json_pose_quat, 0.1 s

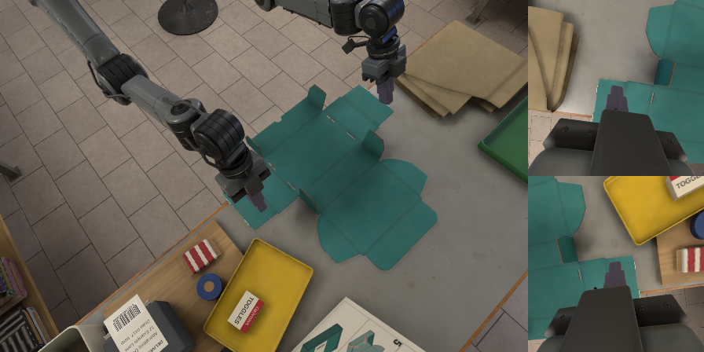R 728 -176 74, 40 0 -91, -1 -100 -1, 0. L 727 242 74, 41 0 -91, -1 -100 0, 0. Base. Camera 929 -282 722, -35 22 -91, 65 76 -6
{"right": {"position": [0.728, -0.176, 0.074], "rotation": [0.002, -0.978, 0.003, -0.207], "gripper": 0.000}, "left": {"position": [0.727, 0.242, 0.074], "rotation": [0.002, 0.978, -0.003, 0.208], "gripper": 0.000}, "base": [0.000, 0.000, 0.000]}

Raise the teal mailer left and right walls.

{"right": {"position": [0.708, -0.219, 0.051], "rotation": [0.002, -0.981, 0.003, -0.195]}, "left": {"position": [0.708, 0.285, 0.051], "rotation": [0.002, 0.981, -0.003, 0.196], "gripper": 0.001}}
